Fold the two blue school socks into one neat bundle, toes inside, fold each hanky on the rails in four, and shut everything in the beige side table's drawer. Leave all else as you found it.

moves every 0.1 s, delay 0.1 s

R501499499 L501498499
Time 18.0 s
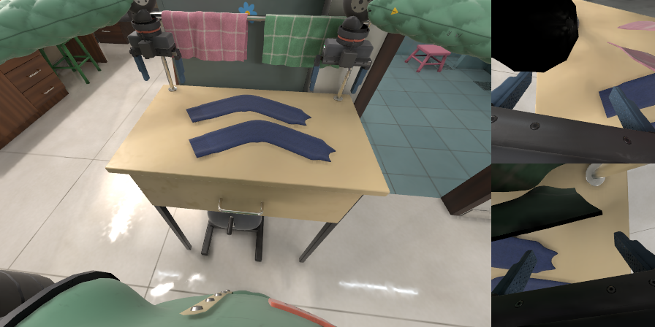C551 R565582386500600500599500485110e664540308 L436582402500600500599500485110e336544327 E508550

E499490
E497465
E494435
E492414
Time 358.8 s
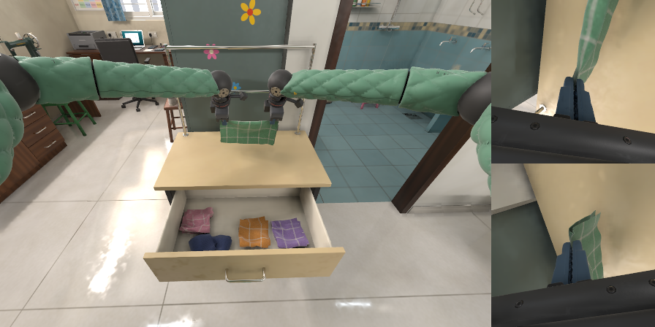C540 R530606446499590544502544410002e629538343 L478606445499590544502544410002e377531347 E500539

hold
R500499499 L501499499
hold
hold
hold
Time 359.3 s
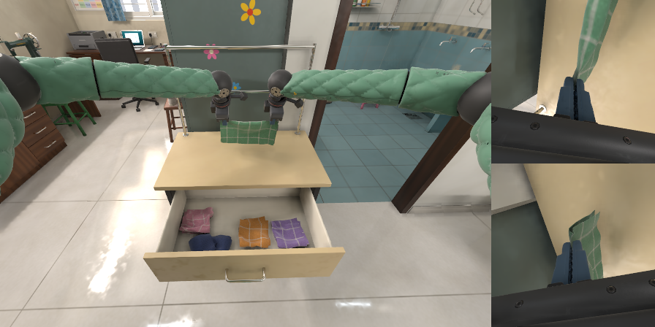C540 R530606446499590544502544410002e629538343 L478606445499590544502544410002e377531348 E500539

hold
R500501498 L500500498
R500503497 L499503497
R501507495 L499507496501500500500
R501510494501500500500 L499510494
R501513492 L500512492501500500500e503509503
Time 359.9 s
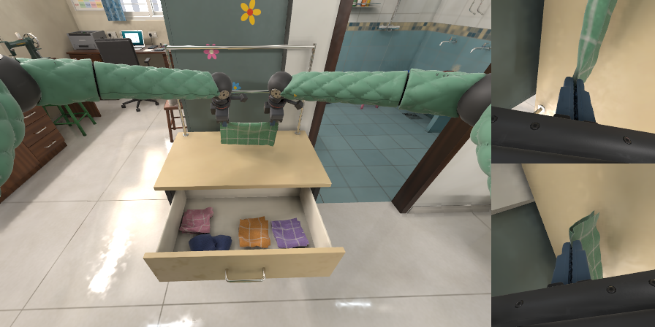C540 R530609445499590544502544410002e630540343 L478609444499590544502544410002e377533347 E500539

R500513491502500500500 L500513491501500500500e503509503
R500513489 L499513489502500500500e502510503
R501513488502500500500 L499513488
R501513487 L500513487502500500500
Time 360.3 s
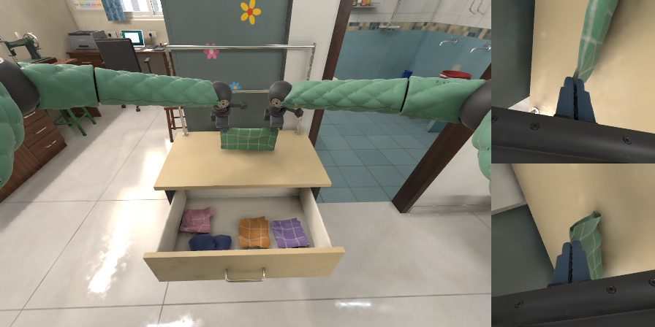C540 R530615441499589546502546411002e632543341 L478615440499589546502546411002e375534347 E500539

R500512487502500500500 L500513487502500500500
R500512486 L500513486502500500500
R500512485502500500500e501507500 L500512485
R500511485 L501511485502500500500
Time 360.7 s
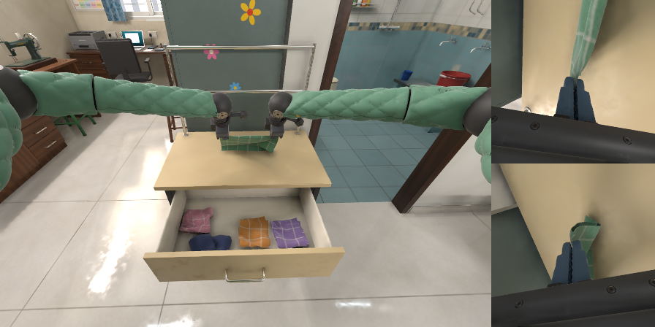C540 R531621436499588548502548412002e635545340 L478621435499587548502548413002e373537346 E500539

R500510485502500500500 L501510485
R500511484 L500511484502500500500
R501511485502500500500 L500511485502500500500e502507502
R500511485 L500511485502500500500e502507502
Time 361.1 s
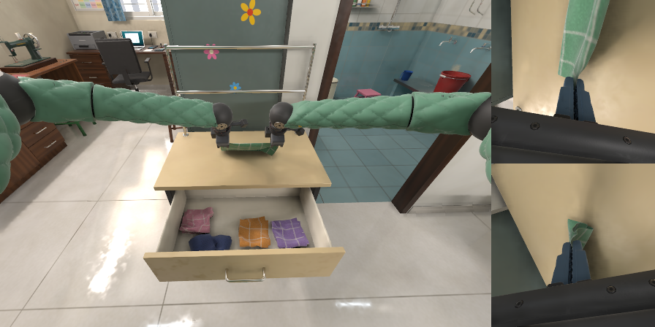C540 R530626430499586551502551414002e637547339 L478626429499586551502551414002e371539346 E500539

R500511485502500500500 L500510485502500500500
R500511484502500500500 L500511484502500500500
R501511484502500500500 L500511484502500500500
R501510484502500500500 L501510484502500500500
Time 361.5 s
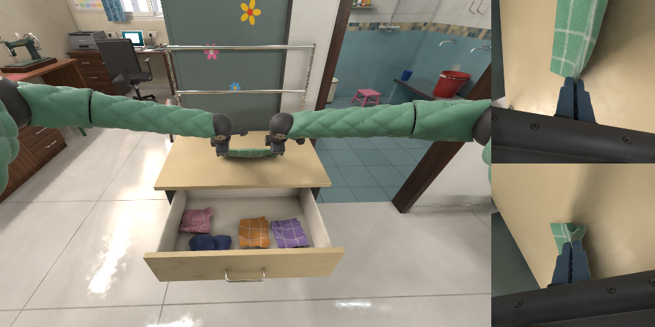C540 R531631424499585553502553415002e639550337 L478631423499585553502553415002e369542345 E500539

R500509484502500500500 L501509484502500500500
R500508484502500500500 L501509483502500500500
R500507483503500500500e500506500 L500508484502500500500
R500506483 L499507483502500500500
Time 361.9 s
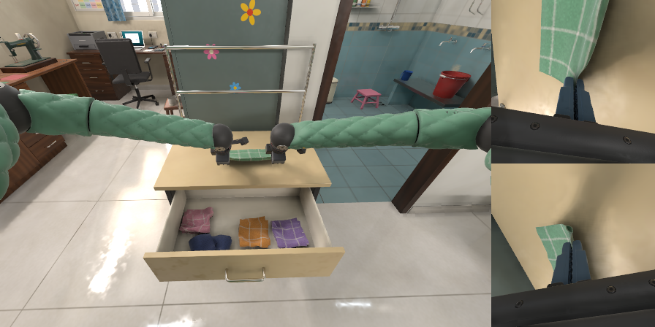C540 R531635418499583556502556417002e642553336 L479635417499583556502556417002e368545345 E500539

R500505483502500500500 L499505483502500500500
R500505484 L500504484502500500500
R500503486502500500500 L501503486502500500500e503503502
R500502489 L501502489e503503502
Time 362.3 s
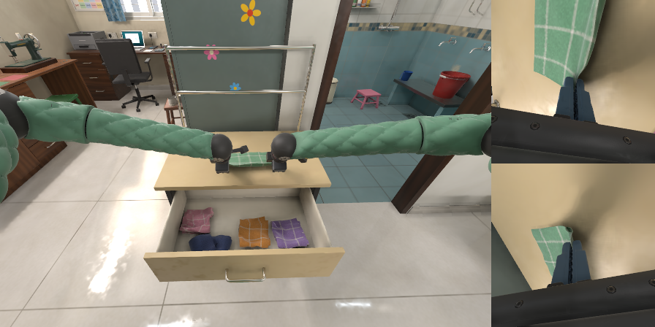C540 R531638412499581558502558419002e644555334 L479638411499581558502558419002e366547344 E500539

R500501492 L500500492
hold
R500498498 L500498498
hold
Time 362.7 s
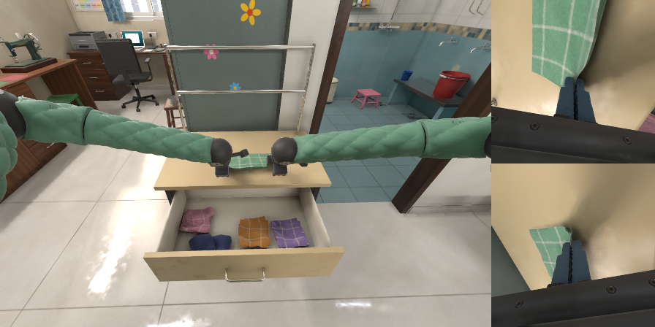C540 R531639409499581559502559419002e644555334 L479639408499581559502559419002e366547344 E500539

hold
R500497499500500500510 L500497499501500500508
R500496498500500500514 L500496498501500500514
R499495497 L499495497
R499495497501500500503 L499495496500500500512
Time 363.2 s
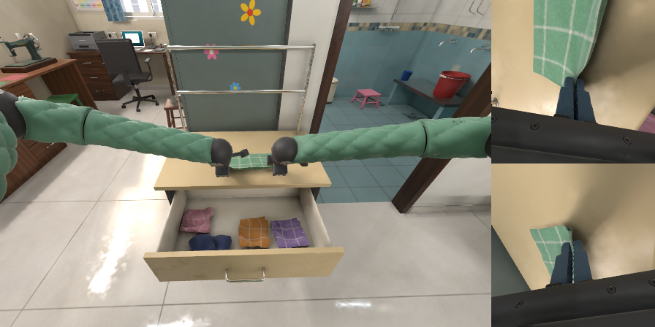C540 R531638409499581559502559419016e645555333 L479638408499581559502559420016e366546344 E500539

R500495495 L500495495
R500496493500500500500 L500496494
R500496491499500500500 L500496491499500500500
R500496489 L500496488
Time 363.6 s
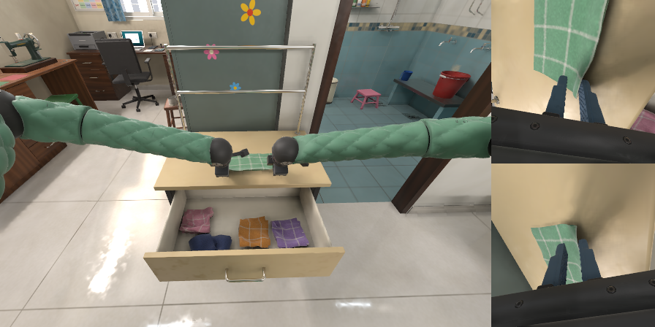C540 R531637407498581559502559419018e645555333 L479637406499581559502559419018e365546343 E500539

R500494487497500499500 L500493487497500500500
R500491486495500499500e499492501 L500491486496500500500
R500490490495498499500 L499491490496500500500
R501492495496497498503 L497494494498500500503
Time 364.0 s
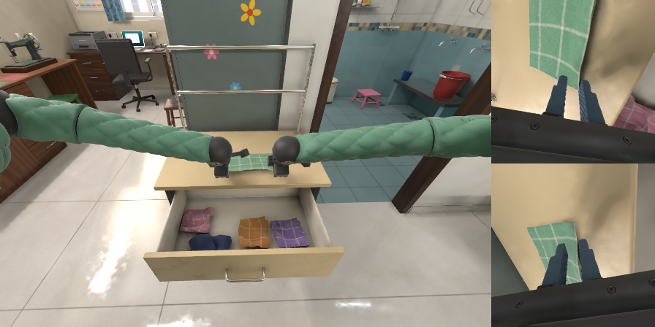C540 R531634402499583555502555417018e646552332 L479634401499583556501556417018e364544342 E500539

R502492498495494497500 L495492497
R502490499494492496504 L493489496499500500500
R502487499493490495500 L490486496e495492495
R502486499492489494503 L488485495499500500503
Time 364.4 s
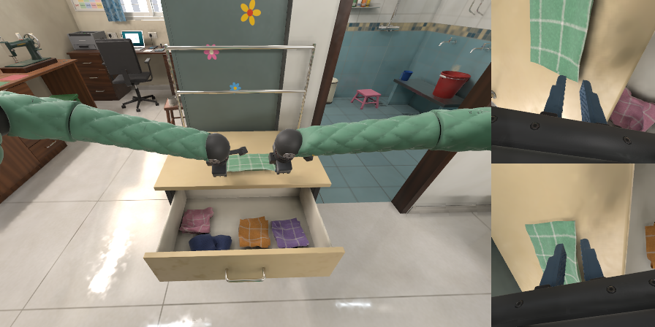C540 R532631401498587549513548413022e647547331 L477631399499584554501554416021e361541340 E500539

R502486499491488494500 L486483495
R502489500490488494500 L485483495498500500504
R501491501491487494500 L483482496
R500492503493486495500e489490507 L481482496498499500505
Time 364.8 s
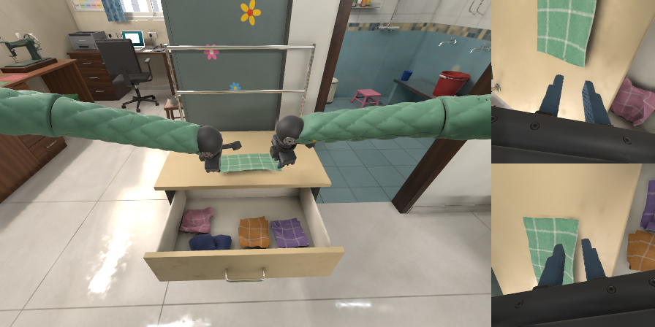C540 R533626402498593536532535412025e645541332 L471624398499585552501552415028e355537335 E500539

R499494505494485496500e491492506 L480481496498500500500
R500494507494485496504e490496507 L479480496497500500504
R500495508494485496500e490501508 L476480496
R499494510495485496505 L475479497498500500504
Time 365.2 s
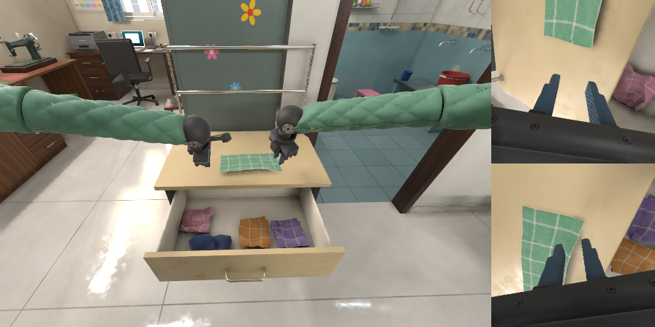C540 R533624404498596527552524418025e643537334 L462617397499587550502550413037e347533327 E500539

R499495510495485496500 L474480497497500500500
R499496511494485496500 L473479497497500500505
R499496511494485496500 L473479496498500500500e485494481
R499496510494484496500 L472479496498500500504
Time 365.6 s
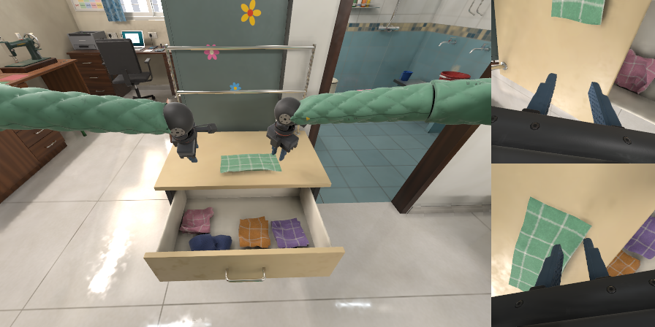C540 R533623409498598518570514430030e639537337 L451609396499588547502547412046e338531318 E500539

R499497509495484497500 L472479496497500500500
R500498508495485497504 L472479496497500500506
R500499507496485498500 L473479495497500500500
R499500506497484499505e489505508 L473480495496500500506
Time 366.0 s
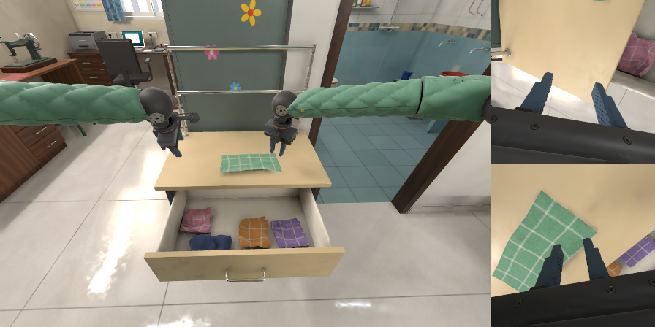C540 R532622413500600510585506447030e635538340 L439601395500590543502543410056e330530307 E500539

R499502505498483499500e490504507 L473480495496500500500
R499502505498483499500 L472480494496500501506e490497483
R499503505498484499500 L472480493496500501500e490498483
R498504504498484499503 L471479493496499500506e490500483
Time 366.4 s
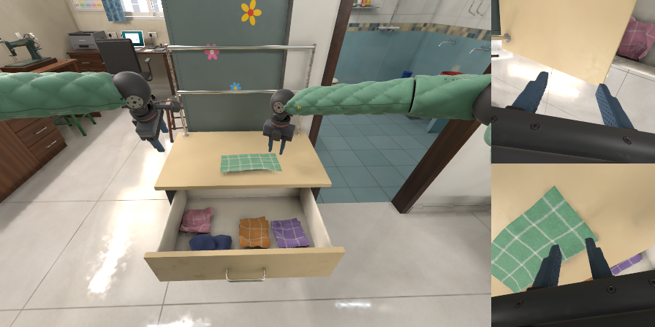C540 R532624416499600506595503469035e633538341 L427593393500593538501538407068e324529297 E500539

R498506504498484499500 L471481493496499500500e490501483
R498506503498484499500 L472481494496500500504
R499506503498486499500 L474483494497500500500
R499505502498488499500 L477484494497500500500
